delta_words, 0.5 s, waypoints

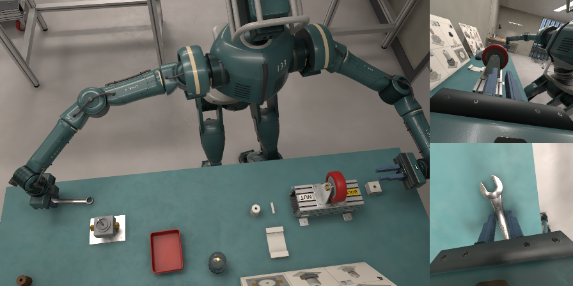R -547 1191 402, 0 100 0, -1 0 100, 26. L 559 1026 443, -99 -3 -13, -14 2 99, 17. Base. Camera 1204, 2 88 47, 100 -2 0

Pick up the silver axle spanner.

R right 0 tipaway 0 close 26 L right 0 B500500500
